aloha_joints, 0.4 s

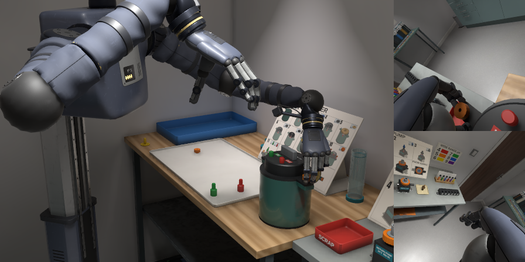R joints 75 68 -43 129 -105 99 -127, 448 -277 1362, 0 0 -100, 100 0 0, 96, tips 15 -12 123, 21 106 124, 4 106 125, -13 107 122, -28 104 102. L joints 49 34 -53 72 85 -66 -56, 585 172 1034, 0 1 -100, -24 97 1, 33, tips 15 -23 124, 24 -71 126, 7 -71 125, -10 -40 65, -22 -40 59. Torso joints 924. Base. Camera 667 -1116 1578, -29 91 -31, 95 31 -1
[0.854, 0.601, -0.925, 1.252, 1.481, -1.156, -0.977, 0.34, 0.015, -0.023, 0.124, 0.024, -0.071, 0.126, 0.007, -0.071, 0.125, -0.010, -0.040, 0.065, -0.022, -0.040, 0.059, 1.302, 1.183, -0.748, 2.255, -1.841, 1.720, -2.225, 1.00, 0.015, -0.012, 0.123, 0.021, 0.106, 0.124, 0.004, 0.106, 0.125, -0.013, 0.107, 0.122, -0.028, 0.104, 0.102, 0.924, 0.000, 0.000, 0.000]

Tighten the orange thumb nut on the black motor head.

[0.603, 0.597, -0.720, 1.597, 0.782, -1.069, 0.056, 0.34, 0.015, -0.024, 0.124, 0.024, -0.071, 0.126, 0.007, -0.071, 0.125, -0.010, -0.040, 0.066, -0.021, -0.039, 0.060, 1.305, 1.182, -0.747, 2.253, -1.840, 1.722, -2.226, 1.00, 0.015, -0.012, 0.123, 0.021, 0.106, 0.124, 0.004, 0.106, 0.125, -0.013, 0.107, 0.122, -0.028, 0.104, 0.102, 0.923, 0.000, 0.000, 0.000]
